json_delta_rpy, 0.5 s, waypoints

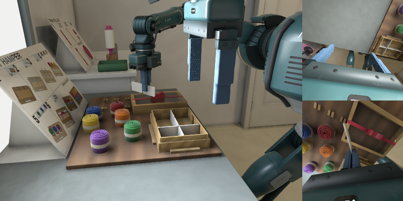R 449 -252 115, 1 1 -100, -79 -61 -1, 2. L 399 196 254, 0 0 -100, 0 -100 0, 110. Base. Camera 527 539 357, -11 -93 -34, -99 13 -3

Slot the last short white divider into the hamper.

{"right": {"position": {"x": -58.8, "y": 83.3, "z": -8.3}, "rotation": {"roll": -0.2, "pitch": 0.0, "yaw": 33.8}, "grip": 0.00}, "left": {"position": {"x": 0.0, "y": 0.1, "z": 0.0}}}
